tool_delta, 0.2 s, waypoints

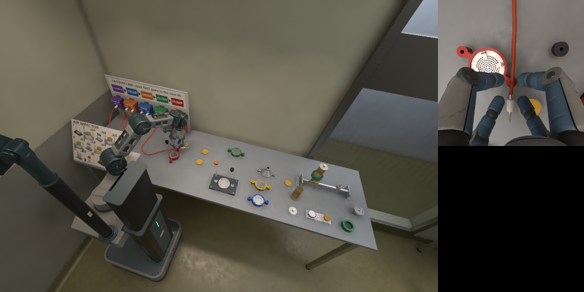R -250 1104 987, -20 98 -6, 47 15 87, 36, tips 0 -28 157, 28 0 158, 0 28 157, -28 0 158. Base. Camera 1183, 5 75 67, 100 -6 0

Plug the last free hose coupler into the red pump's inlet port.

R490512539503505505472t500516495i478500492m500479492r523500492 B500500499
